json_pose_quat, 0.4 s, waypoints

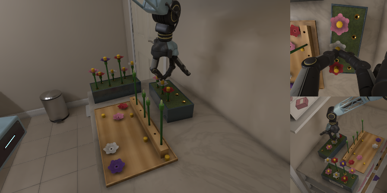R 739 409 176, 1 14 -99, 99 11 2, 0, tips 0 -10 175, 30 123 159, 0 7 177, -30 118 163. Camera 543 -266 479, 13 85 -51, 98 -18 -5
{"arm": {"position": [0.739, 0.409, 0.176], "rotation": [0.044, -0.665, -0.743, -0.056], "gripper": 0.000, "thumb": [0.000, -0.010, 0.175], "index": [0.030, 0.123, 0.159], "middle": [0.000, 0.007, 0.177], "ring": [-0.030, 0.118, 0.163]}}

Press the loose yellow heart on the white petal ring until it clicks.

{"arm": {"position": [0.739, 0.411, 0.162], "rotation": [0.044, -0.665, -0.743, -0.057], "thumb": [0.000, -0.009, 0.175], "index": [0.030, 0.112, 0.168], "middle": [0.000, 0.004, 0.177], "ring": [-0.030, 0.111, 0.168]}}
